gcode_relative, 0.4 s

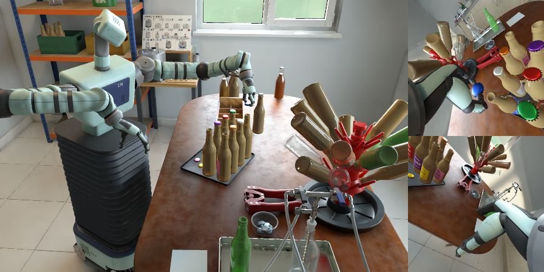R 469 -243 278, 0 0 -100, 94 34 1, 81, tips 13 -10 103, 18 89 104, 3 90 105. L 634 309 278, 0 0 -100, -84 54 0, 15, tips 14 -20 91, 14 -58 91, 6 -38 53. Base. Camera 1241 -951 899, -49 72 -49, 83 56 0

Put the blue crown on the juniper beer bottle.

T2 G91 G1 X-1.6 Y4.0 Z-32.0 A0.0 B0.0 C0.0 S0.5
